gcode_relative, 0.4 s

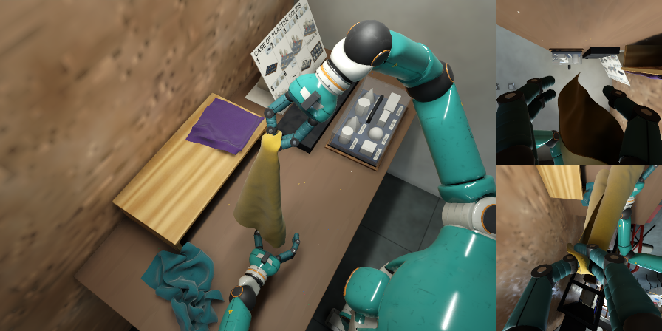R 466 -61 587, 40 58 -71, -90 11 -41, 0, tips 0 3 140, 12 1 146, -12 5 148. L 415 -60 134, 6 -98 -21, 100 5 6, 72, tips 0 45 145, 12 -44 147, -12 -44 147. Base. Camera 278 268 1121, 31 -41 -86, -83 -55 -4

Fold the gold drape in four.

T2 G91 G1 X0.3 Y5.3 Z3.2 A-0.5 B0.5 C0.0 S57.8
T2 M100 (thumb) 0.0 -8.0 0.0
T2 M100 (index) 0.0 7.6 0.0
T2 M100 (middle) 0.0 7.6 0.0
